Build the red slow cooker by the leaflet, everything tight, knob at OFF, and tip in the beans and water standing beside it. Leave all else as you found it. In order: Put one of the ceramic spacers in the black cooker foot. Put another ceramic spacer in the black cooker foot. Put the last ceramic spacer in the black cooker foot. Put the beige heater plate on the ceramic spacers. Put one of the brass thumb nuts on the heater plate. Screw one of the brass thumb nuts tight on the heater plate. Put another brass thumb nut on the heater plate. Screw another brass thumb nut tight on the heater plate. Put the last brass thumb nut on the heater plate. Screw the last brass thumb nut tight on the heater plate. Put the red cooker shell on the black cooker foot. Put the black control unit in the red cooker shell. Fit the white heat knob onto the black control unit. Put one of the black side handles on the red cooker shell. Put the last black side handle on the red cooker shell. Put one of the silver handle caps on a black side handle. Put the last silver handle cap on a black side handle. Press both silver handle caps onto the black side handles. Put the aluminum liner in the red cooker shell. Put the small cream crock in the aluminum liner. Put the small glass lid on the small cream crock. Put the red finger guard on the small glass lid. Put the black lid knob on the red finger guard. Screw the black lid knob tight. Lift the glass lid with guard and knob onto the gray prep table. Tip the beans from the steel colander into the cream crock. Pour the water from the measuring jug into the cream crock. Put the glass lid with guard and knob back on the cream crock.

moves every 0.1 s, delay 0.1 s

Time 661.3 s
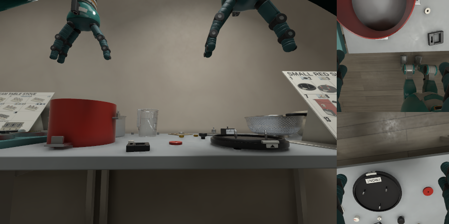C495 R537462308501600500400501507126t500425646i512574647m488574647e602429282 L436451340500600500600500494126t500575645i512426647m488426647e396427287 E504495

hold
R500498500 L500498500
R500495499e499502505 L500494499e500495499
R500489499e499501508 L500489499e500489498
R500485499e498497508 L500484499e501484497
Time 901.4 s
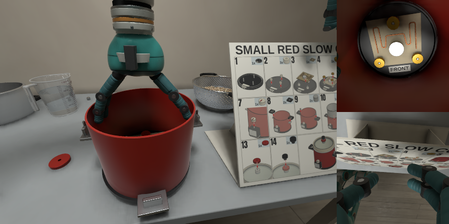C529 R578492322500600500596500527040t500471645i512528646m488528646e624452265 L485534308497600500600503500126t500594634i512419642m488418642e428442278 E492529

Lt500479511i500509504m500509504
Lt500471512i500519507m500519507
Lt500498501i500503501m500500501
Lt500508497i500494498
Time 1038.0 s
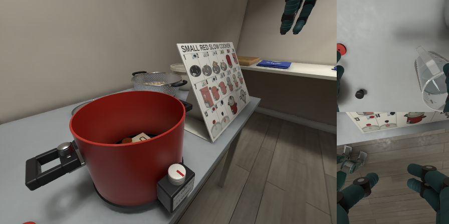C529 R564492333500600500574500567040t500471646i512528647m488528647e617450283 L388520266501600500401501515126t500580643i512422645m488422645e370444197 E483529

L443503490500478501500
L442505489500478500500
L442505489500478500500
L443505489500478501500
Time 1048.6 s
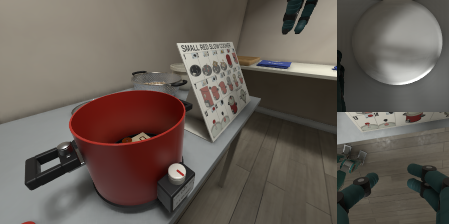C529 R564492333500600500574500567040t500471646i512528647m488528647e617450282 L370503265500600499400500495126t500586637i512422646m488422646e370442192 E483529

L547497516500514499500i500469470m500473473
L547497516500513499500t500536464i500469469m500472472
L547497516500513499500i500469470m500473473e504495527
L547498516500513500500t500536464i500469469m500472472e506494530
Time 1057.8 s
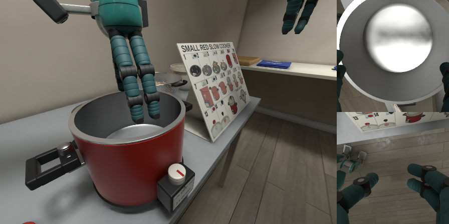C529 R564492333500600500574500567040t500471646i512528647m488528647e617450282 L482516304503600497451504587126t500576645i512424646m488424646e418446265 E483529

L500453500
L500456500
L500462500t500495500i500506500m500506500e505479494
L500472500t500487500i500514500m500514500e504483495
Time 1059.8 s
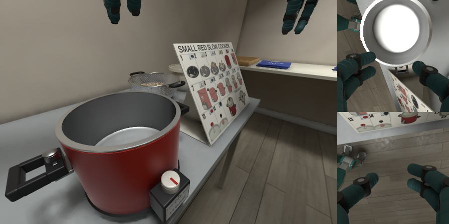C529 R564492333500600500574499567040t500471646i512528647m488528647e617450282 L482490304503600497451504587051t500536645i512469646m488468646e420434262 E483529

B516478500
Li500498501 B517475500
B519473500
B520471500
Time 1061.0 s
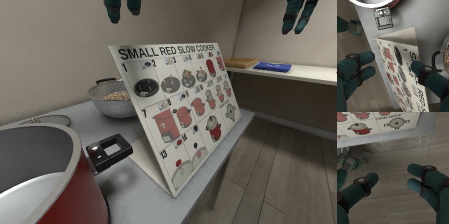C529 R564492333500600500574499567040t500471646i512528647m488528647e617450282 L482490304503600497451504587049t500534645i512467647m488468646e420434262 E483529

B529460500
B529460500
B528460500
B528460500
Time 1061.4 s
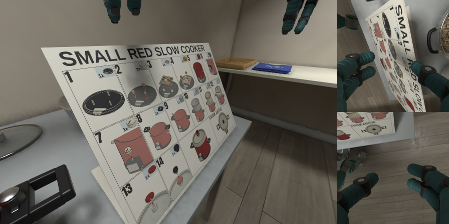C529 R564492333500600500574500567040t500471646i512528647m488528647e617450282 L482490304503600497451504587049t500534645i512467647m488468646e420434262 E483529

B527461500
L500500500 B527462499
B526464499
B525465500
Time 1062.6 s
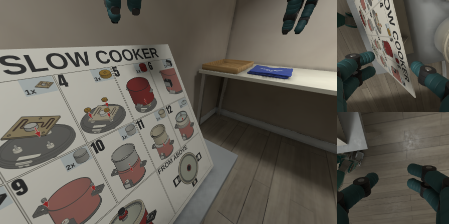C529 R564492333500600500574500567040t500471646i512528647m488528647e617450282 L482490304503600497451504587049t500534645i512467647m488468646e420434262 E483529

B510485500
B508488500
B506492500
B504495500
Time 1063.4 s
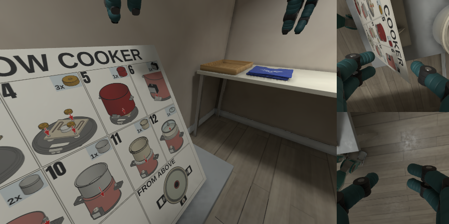C529 R564492333500600500574500567040t500471646i512528647m488528647e617450282 L482490304503600497451504587049t500534645i512467647m488468646e420434262 E483529

R479505504502486500500 L496481500500499500500
R467508506504477499500 L484482499502495500500
R457510508506470499500 L469490497504491500500
R448511509506465498500 L455502497505487500500
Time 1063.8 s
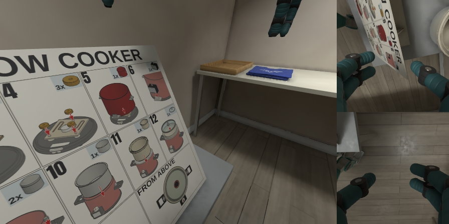C529 R556494335500600504560497580048t500467646i512532647m488532647e613452286 L479484304503600498448503586049t500534645i512467647m488468646e418432260 E483529

R443512509507462497500 L447515500506484500500
R441514510507460495500 L445523505507481500500
R443514510507460495500e459507522 L447525510508480499500
R443514510507460494500e457505520 L449527516509480498500
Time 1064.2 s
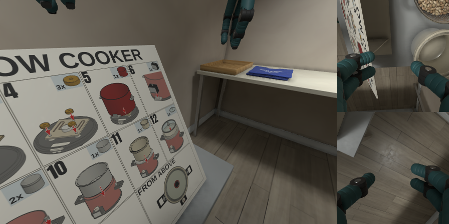C529 R530500339501599515501485599049t500466646i512533647m488533647e594457300 L455490305502600509428495569049t500534645i512467647m488468646e397434248 E483529

R443513510508460493500e455505517 L452528522509479498500
R442514510507461491500 L457530529508479497500
R443512510507461491500 L462528535509479496500
R443515510507461490500 L467531540509480496500
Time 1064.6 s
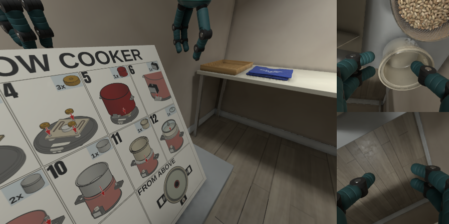C529 R505506344500597525444479581049t500466646i512533647m488533647e573460306 L435502316501597522410491543049t500534645i512467647m488468646e389442243 E483529

R443516510508461489500 L472529545510480495500
R444516510508462488500 L479526549509481495500
R447519509507464487500 L483525551509483495500
R453522508507467488500e454504495 L489523548508485495500e517519522
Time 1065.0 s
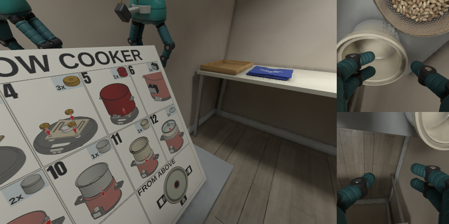C529 R484512347500594534410485541049t500466646i512533647m488533647e556462307 L424513332500594533402494517049t500534645i512467647m488468646e390449247 E483529

R461524507506470489500 L492520542507487495500
R476521505504480492500 L497517529505492497500
R489518502503490496500 L500515516503496499500
R497510500 L502509507
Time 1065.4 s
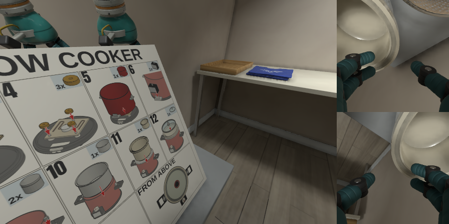C529 R467521350500591541400499501049t500466646i512533647m488533647e539464305 L420522349499591541400500499049t500534645i512467647m488468646e397457255 E483529

R500504499500499500500
R500500500 L501500500
hold
R500502500 L500502499
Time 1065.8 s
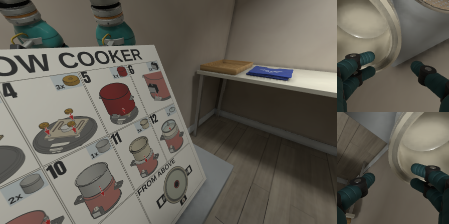C529 R466524350499591542400500497049t500466646i512533647m488533647e539466305 L420524351499591542400500498049t500534645i512467647m488468646e398459256 E483529

R499509497 L499509497
R498517495 L498518495
R498523495 L498523495
R499523497 L498524497
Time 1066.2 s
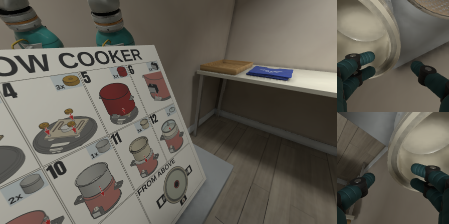C529 R465529349499591542400500497049t500466646i512533647m488533647e538469304 L420529350499591542400500498049t500534645i512467647m488468646e397461256 E483529

R500521499 L500522499
R500518500 L500518499
R500511500 L500510500
hold
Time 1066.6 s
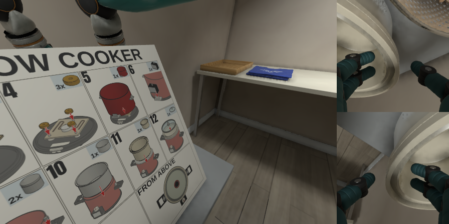C529 R465536349499591542400500497049t500466646i512533647m488533647e538473304 L419537349499591542400500498049t500534645i512467647m488468646e397465256 E483529

hold
Rt500504500i500495500m500496500 Lt500496500i500504500m500504500
Rt500505500m500495500 Lt500495500i500505500
Rt500505500i500494500m500495500 Li500505500m500504500
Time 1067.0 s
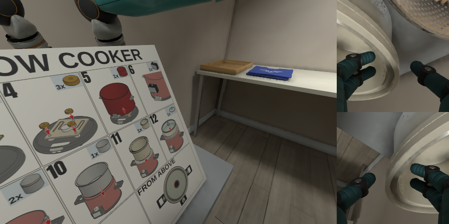C529 R465537349499591542400500497044t500469646i512530647m488530647e537473304 L419538349499591542400500498044t500531645i512470647m488470646e397465256 E483529

Rt500505500i500494500m500495500 Lt500495500i500505500m500504500
Rt500505500i500494500m500495500 Lt500495500i500505500m500504500
Rt500505500i500494500m500495500 Lt500495500i500505500m500504500
Rt500505500i500494500m500495500 Lt500495500i500505500m500504500
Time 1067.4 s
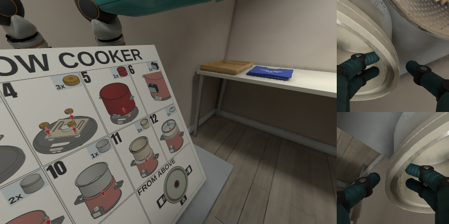C529 R465537349499591542400500497032t500475646i512523647m488524647e538473304 L419538349499591542400500498033t500526645i512476647m488474646e397465256 E483529

Rt500505500i500494500m500495500 Lt500495500i500505500m500504500
Rt500505500i500494500m500495500 Lt500496500i500505500m500504500
Rt500505500i500494500m500495500 Lt500496501i500505500m500504501
Rt500505500i500494500m500495500 Lt500496501i500505500m500504501
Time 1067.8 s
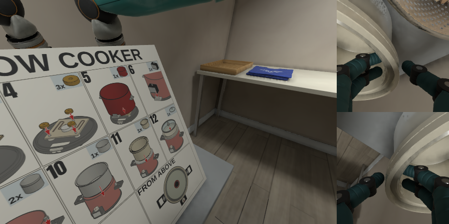C529 R465537349499591542400500497021t500480646i512517647m488519647e538473304 L419538349499591542400500498024t500521645i512481647m488478646e397465256 E483529

Rt500505500i500499500m500495500 Lt500495500i500505500m500504500
Rt500503500i500500499m500495500 Lt500494500i500501500m500506500
Rt500501500i500497499m500499500 Lt500494500m500506500
Rt500512495i500487496m500492497 Lt500499499m500505500
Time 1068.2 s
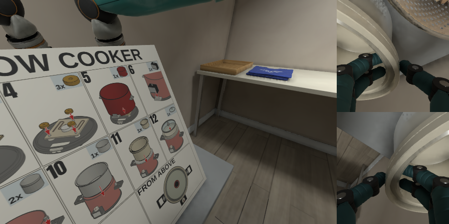C529 R465537349499591542400500498016t500483646i512517647m488516647e537473304 L419538349499591542400500498016t500516646i512483647m488483647e397465256 E483529

Rt500523489i500479492m500483493 Lt500493497i500508498m500505498
Rt500530483i500474488m500477489 Lt500482491i500517494m500513494
Lt500472485i500524490m500521490
Rt500529483i500475488 Lt500470482i500524488m500523489
R501499499m500478490 Lt500471483i500524489
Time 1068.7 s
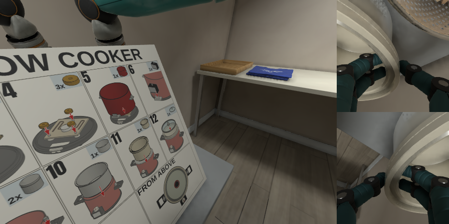C529 R465537349499591542400500498011t500485645i512514647m488514646e538474304 L420538349499591542400500498012t500514645i512485647m488485646e397465256 E483529

hold
hold
R501491500 L499490500
R501482500 L499481499
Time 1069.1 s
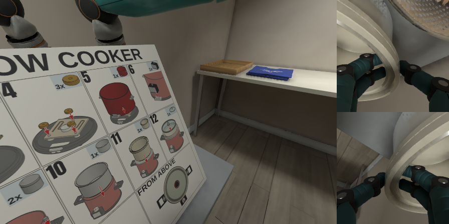C529 R465537348498591542400499498011t500485645i512514647m488514646e538473304 L420538349499591542400500498011t500513645i512485646m488485646e397465256 E483529

R501469500 L499469500
R501462499e501477501 L500463499
R501455500500499499500e501473500 L500455498500498501500
R501452502500497499500e501473499 L500451497500497500500
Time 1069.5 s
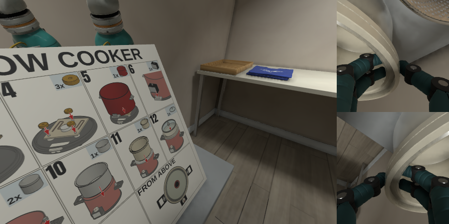C529 R465523349498591542400499497011t500486645i512514647m488514646e539465305 L420524348499591542400500496011t500513645i512485646m488485646e396458254 E483529

R501447499e502473499 L500446495500497501500
R501448495500497499500e502474499 L500449490500498501500
R502451488500497499500e504474498 L500452483500498501500
R501453482501497499500e505474497 L500453477500497501500
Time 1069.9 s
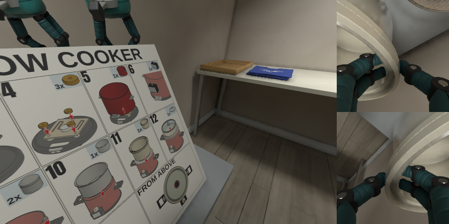C529 R465505348497591542400499493011t500486645i512514647m488514646e540457304 L420506346498591542400501493011t500513645i512485646m488485646e395450252 E483529

R502454479501497499500e505475496 L501454474500497501500
R502456478500497499500e504477496 L501456472500497501500
R502455479500497499500e503476495 L501455473500497501500
R502456477500497499500e501476494 L500456472500497501500
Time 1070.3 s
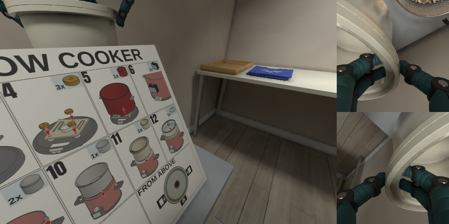C529 R466484338495591542401500488011t500486645i512514647m488514646e543445303 L420485334496591542401501488011t500513645i512485646m488485646e390438243 E483529

R502458475500497499500e501477493 L501458470500497501500
R502460471500497499500e501477492 L501460466500497501500
R503468467500497499500e502481493 L501469461
R502475463500497499500e502483494 L501476458500498501500
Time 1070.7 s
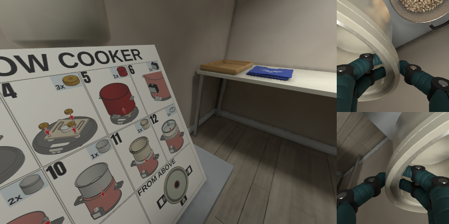C529 R466471328493591542401500484011t500486645i512514647m488514646e543438301 L421472323495591542401501484011t500513645i512485646m488485646e388432236 E483529

R502482465e503482493 L501482460499497501500
R502486470500499499500e503480492 L501486466
R502487478500499500500e503483493 L501488475500499501500
R502492485500499499500e501492496 L500492482500499502500
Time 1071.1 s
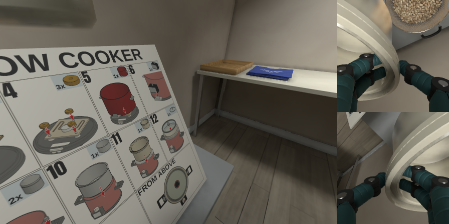C529 R467464314492591541402500481011t500486645i512514647m488514646e545429298 L422465307494591542402502481011t500513645i512485646m488485646e383428224 E483529

R502495492500499499500e500496498 L500495490
hold
hold
L500497499500500501500
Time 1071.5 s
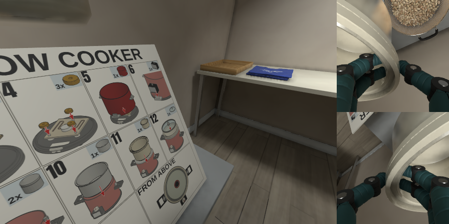C529 R467464312491591541402500480011t500486645i512514647m488514646e545428297 L422465305493591541402501480011t500513645i512485646m488485646e382427222 E483529

hold
B499500506
B496501516
R501497499 B492502528
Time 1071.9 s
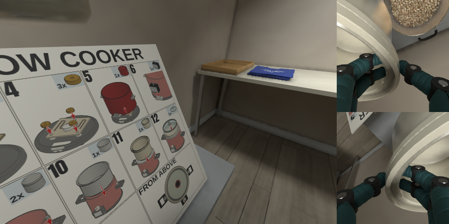C529 R467463312491591541402500480011t500486645i512514647m488514646e545428297 L422464305493591541402501480011t500513645i512485646m488485646e382427222 E483529

B488503538
B485504548
B483504557
B481505565
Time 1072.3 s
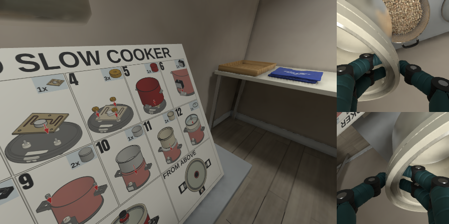C529 R467463312492591541402500480011t500486645i512514647m488514646e545428297 L422464305493591541402502480011t500513645i512485646m488485646e383427222 E483529

Rt500528484i500475489m500477489 B479505571
B477505576
R501497498 B476505579
B476505580
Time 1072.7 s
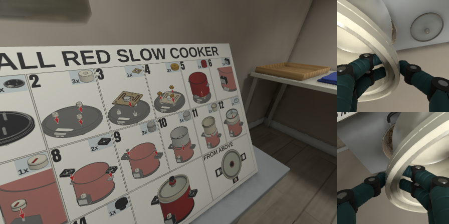C529 R467463312492591541402500480011t500486645i512514647m488514646e548428297 L422464305493591541402502480011t500513645i512485646m488485646e383427227 E483529

B477505579
B477505577
B478505573
B480504567
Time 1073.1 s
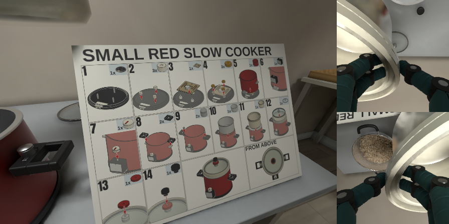C529 R467463312492591541402500480011t500486645i512514647m488514646e547428297 L422464305493591541402502480011t500513645i512485646m488485646e383427226 E483529

B482504561
B485504553
B488503543
B491502532
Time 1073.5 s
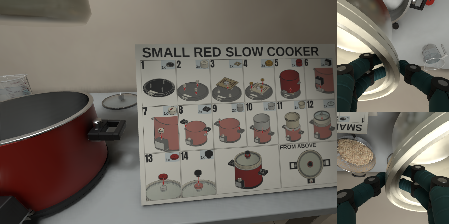C529 R467463312492591541402500480011t500486645i512514647m488514646e545428297 L422464304493591542402502480011t500513645i512485646m488485646e383427222 E483529

B494502521
B497501510
hold
hold
